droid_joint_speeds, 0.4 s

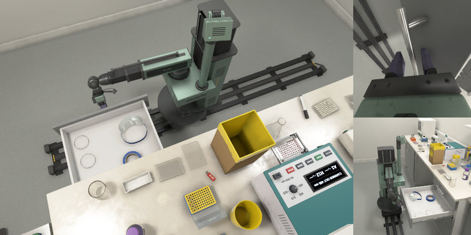R joints 4 76 76 36 -92 -3, 602 68 36, 0 58 -81, 1 81 58, 40. Torso joints 331. Base. Camera 471 908 1418, -18 -39 -90, -92 39 2

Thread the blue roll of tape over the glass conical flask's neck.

[0.19, 0.008, 0.008, 0.51, -0.21, -0.01, 0.58, 0.000, 0.000, 0.000, 0.000]
